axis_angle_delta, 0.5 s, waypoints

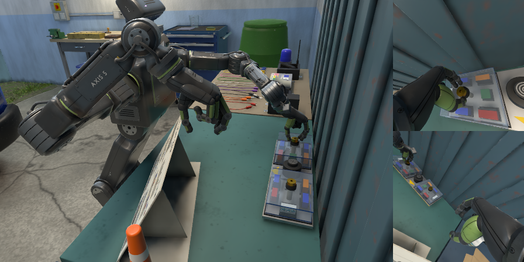R 404 -419 383, 0 0 -100, 97 26 0, 46, tips 15 16 124, 24 77 126, 6 77 125, -10 40 66, -21 39 59. L 621 93 97, 0 -1 -100, -91 -41 0, 32, tips 15 -24 124, 24 -70 125, 6 -70 125, -10 -40 66, -21 -39 59. Base. Camera 569 -922 660, -30 83 -48, 95 31 -5

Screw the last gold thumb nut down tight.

right position: 0.0 0.0 0.0; rotation: 0.97 0.25 0.02 0.1; thumb: 0.0 -0.1 0.0; index: 0.0 0.0 0.0; ring: 0.0 0.0 0.0; little: 0.0 0.0 0.0
left position: 0.1 0.0 -0.1; rotation: 0.00 0.02 1.00 49.8; gripper: 3.1; thumb: 0.0 0.0 0.0; index: 0.0 0.0 0.0; middle: 0.0 0.0 0.0; ring: 0.0 0.0 0.0; little: 0.0 -0.1 -0.1
base: 0.0 0.0 0.0
